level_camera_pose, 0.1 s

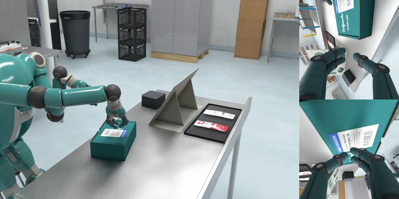R -142 666 1330, 3 88 48, -96 -10 25, 5, tips 0 -11 145, 12 10 147, -12 11 147. L -270 619 1507, 77 63 -8, -60 77 24, 16, tips 0 17 145, 12 -16 147, -12 -16 146. Base. Camera 797, 0 37 93, 100 -1 0
R465666582503588548404490525005t500500500i500500500m500500500 L432655627577563492440577524016t500500500i500500500m500500500 B500500500

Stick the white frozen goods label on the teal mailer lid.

R470669582509591540402501520005 L433655627577563492440576524016
